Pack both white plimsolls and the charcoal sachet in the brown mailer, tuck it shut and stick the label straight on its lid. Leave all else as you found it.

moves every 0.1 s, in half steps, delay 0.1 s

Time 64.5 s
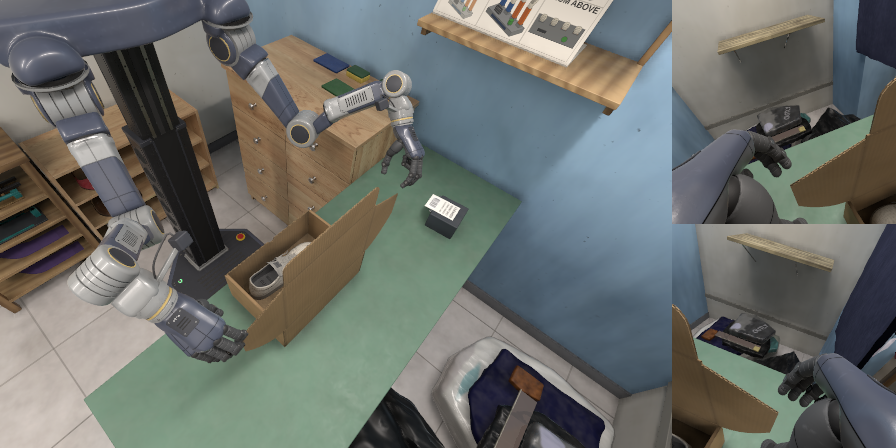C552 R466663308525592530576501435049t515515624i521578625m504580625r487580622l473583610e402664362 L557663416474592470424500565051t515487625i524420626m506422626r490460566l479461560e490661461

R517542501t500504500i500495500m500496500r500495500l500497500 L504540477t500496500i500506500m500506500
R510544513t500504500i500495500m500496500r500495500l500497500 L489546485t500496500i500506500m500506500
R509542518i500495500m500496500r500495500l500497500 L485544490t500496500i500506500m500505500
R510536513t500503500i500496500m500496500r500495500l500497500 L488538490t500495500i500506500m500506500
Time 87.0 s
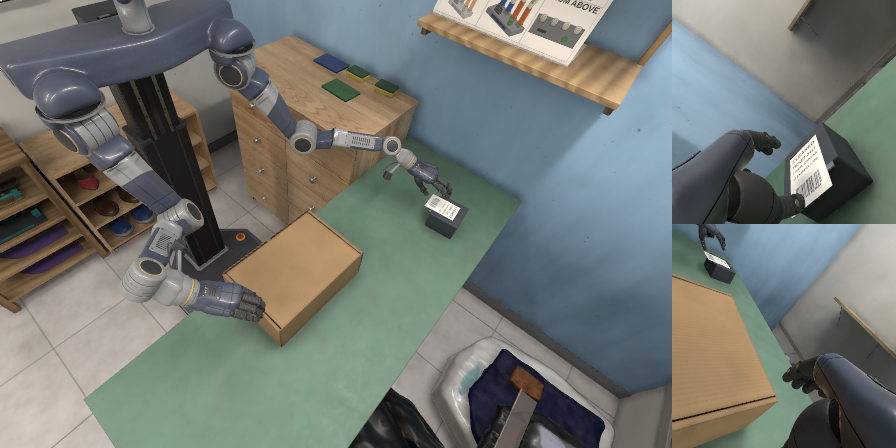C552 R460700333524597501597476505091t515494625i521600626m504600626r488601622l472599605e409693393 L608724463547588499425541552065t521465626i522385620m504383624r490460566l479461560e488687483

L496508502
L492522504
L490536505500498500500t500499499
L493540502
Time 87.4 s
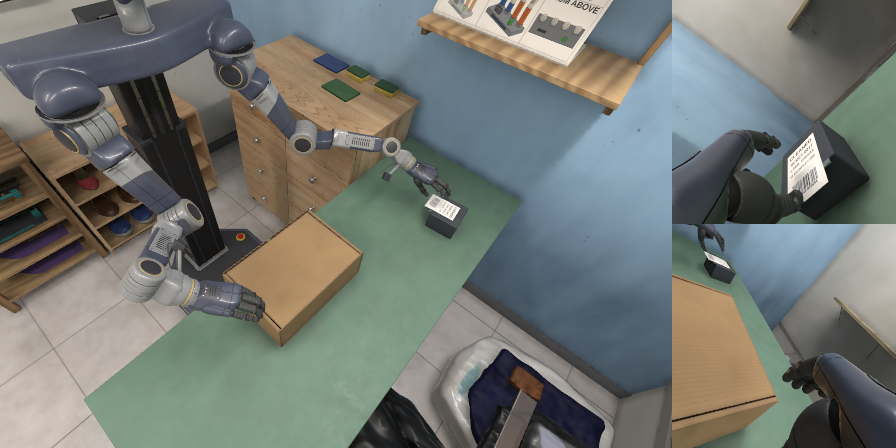C552 R460700333524597501597476505091t515494625i521600626m504600626r488601622l472599605e409693393 L607726464547588499425541552063t521462625i522385620m504383624r490460566l479461560e488687483

L501534496500498500500
L509522492t500499500
L516510487
L517496486
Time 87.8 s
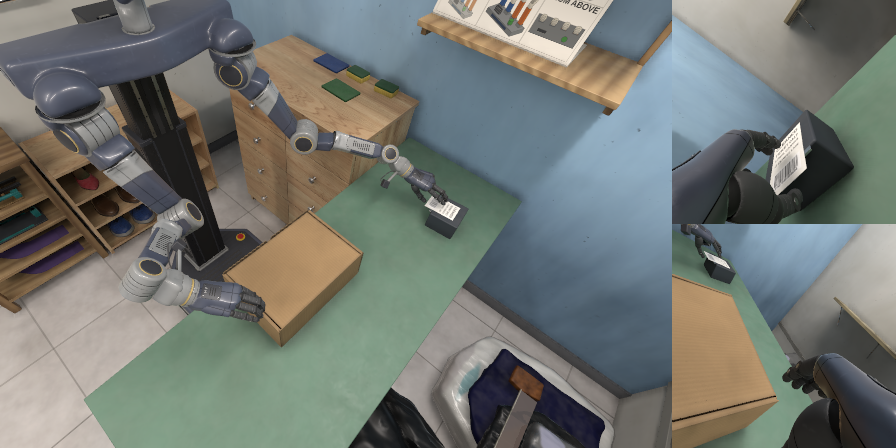C552 R460700333524597501597476505091t515494625i521600626m504600626r488601622l472599605e409693393 L608734463547588499424541551061t521461624i522385620m504383624r490460566l479461560e489686483

L513482488
L506472492
L503472497
L501476498
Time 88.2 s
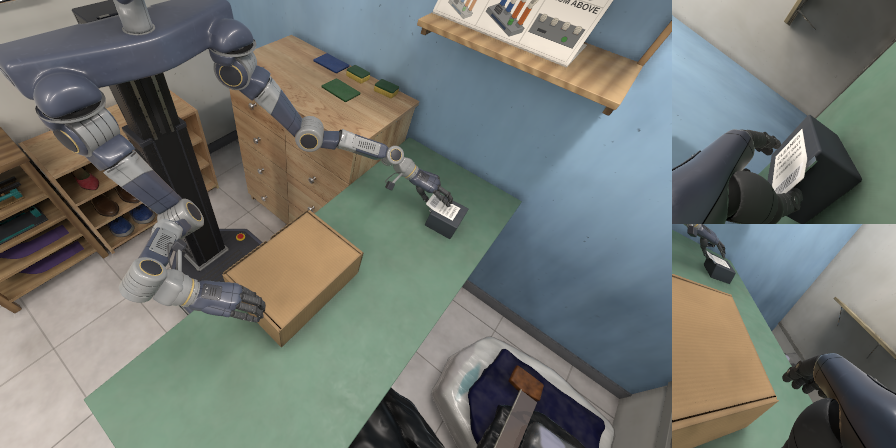C552 R460700333524597501597476505091t515494625i521600626m504600626r488601622l472599605e409693393 L612731461547588499424541551061t521460624i522385620m504383624r490460566l479461560e493682482

hold
hold
hold
Li499512505m500512503
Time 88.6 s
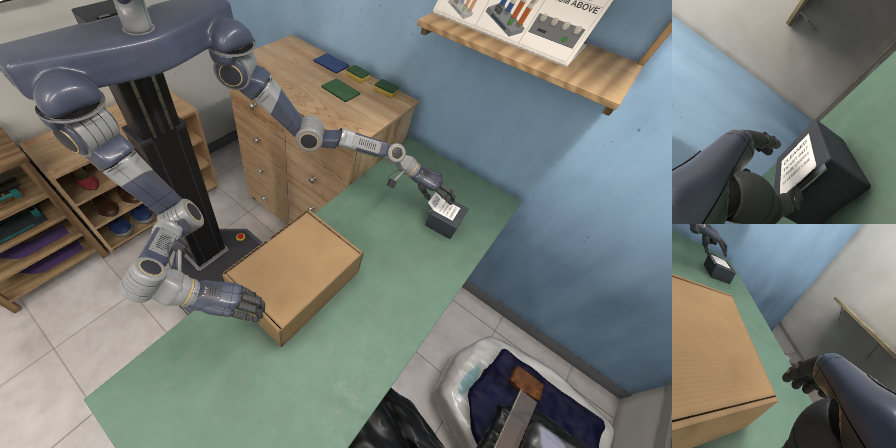C552 R460700333524597501597476505091t515494625i521600626m504600626r488601622l472599605e409693393 L612729461547588499424541551061t521460624i522385620m504383624r490460566l479461560e493682482

L496496499i500512505m499512503
Li501512504m499512502
Li501512503m499513501
Li501512503m500512501
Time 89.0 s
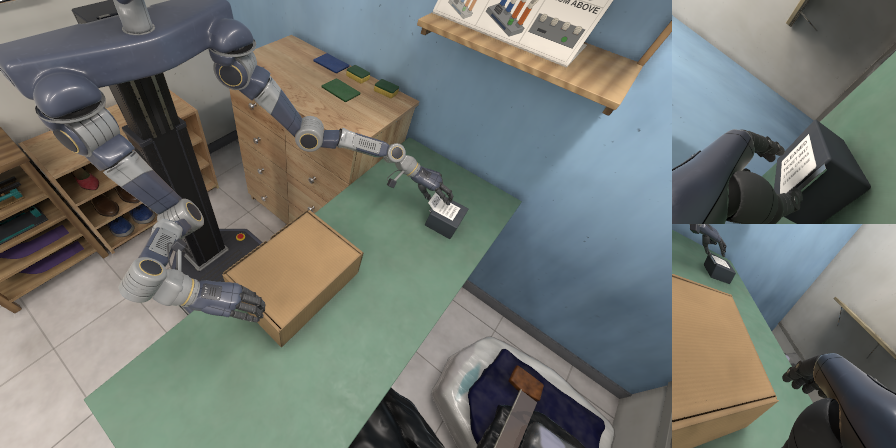C552 R460700333524597501597476505091t515494625i521600626m504600626r488601622l472599605e409693393 L612729460547588499424541551049t521460624i522398625m503395627r490460566l479461560e493682482

Li500512502m500512500
Lt500501500i500512501m500512499
Li499512501m500512499
L497496500i499512500m500510500
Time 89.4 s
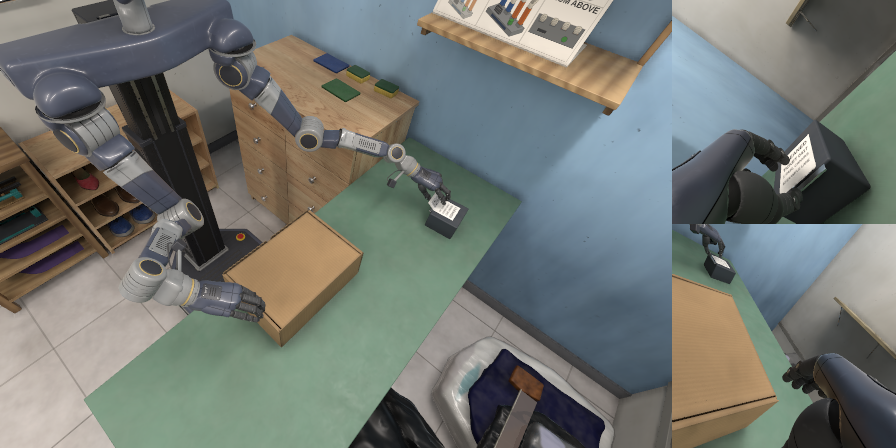C552 R460700333524597501597476505091t515494625i521600626m504600626r488601622l472599605e409693393 L612729460547588499424541551033t521460624i522413628m503411627r490460566l479461560e493682482

Li499512499m500509500
Lm500508500
Li500506499m501509499
Li500506498m501509499
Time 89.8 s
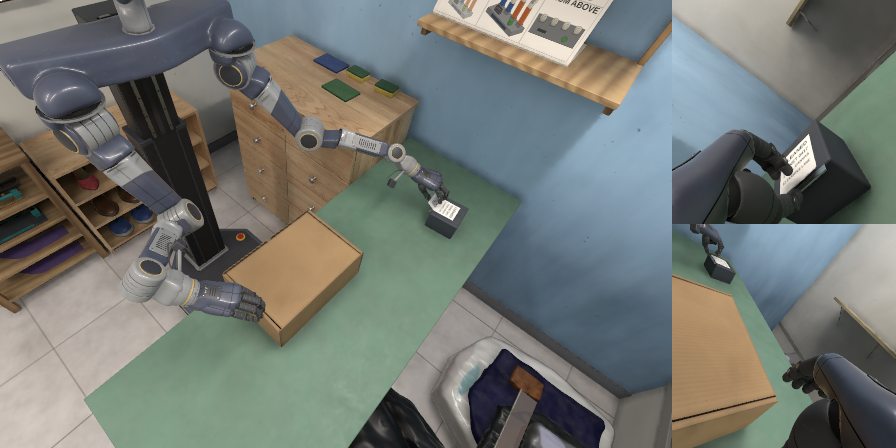C552 R460700333524597501597476505091t515494625i521600626m504600626r488601622l472599605e409693393 L612729460547588499424541551020t521461624i521428628m503424626r490460566l479461560e493682482

L498494499m501508499
L503490497i500504498
L504488495i500502500m500503500
L502488494i500501500
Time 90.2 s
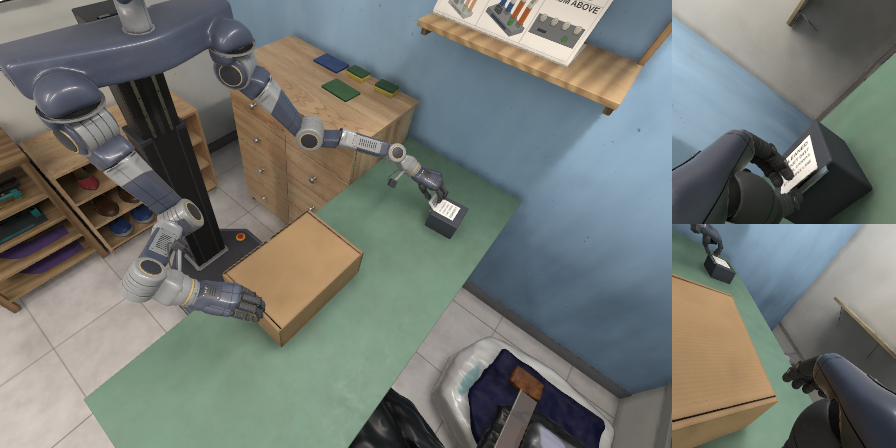C552 R460700333524597501597476505091t515494625i521600626m504600626r488601622l472599605e409693393 L613728460547588499424541551012t521461624i521435625m504434625r490460566l479461560e494681482

hold
L497496500
hold
hold
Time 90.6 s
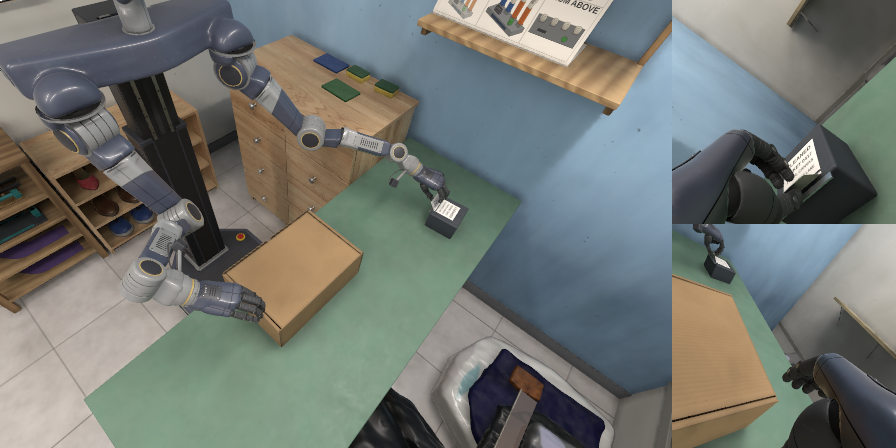C552 R460700333524597501597476505091t515494625i521600626m504600626r488601622l472599605e409693393 L613727459547588499424541551011t521461624i521435625m504435626r490460566l479461560e495680482

Lt494497500i503504500m502504500
Lt494496500m502505500
Li502505500m502505500
Li500505500m500506500
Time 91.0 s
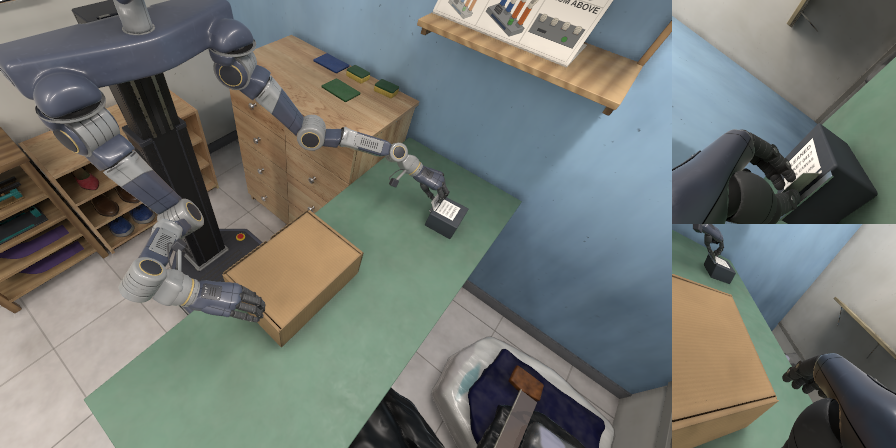C552 R460700333524597501597476505091t515494625i521600626m504600626r488601622l472599605e409693393 L614727460547588499424541551004t516458625i524439625m506439626r490460566l479461560e495680482

Li500505500m500506500
Lt500499500i500506500m500506500
Li500506500m500501500
Lt500499499i500503500m500502499
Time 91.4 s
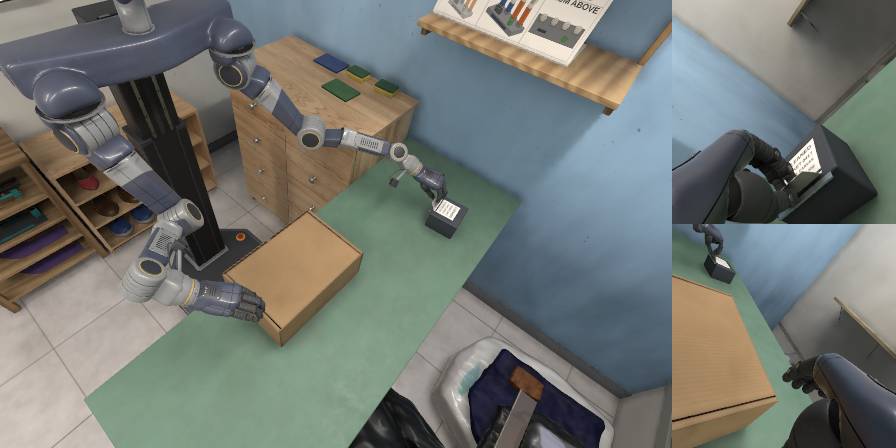C552 R460700333524597501597476505091t515494625i521600626m504600626r488601622l472599605e409693393 L613727460547588499424541551000t515458625i524444626m506445626r490460566l479461560e495680482

Lt501491496i499503498m500504497r500500499l500499499
Rt500504500i500497500m500497500r500496500l500496502 Lt502483493i498506497m499508496r500500497l501500497
Ri500496500m500496500l500495502 L498492499t502479491i497509496m499509495l501500497
Rt499504500r500496500 L498486499r500500497l501500497
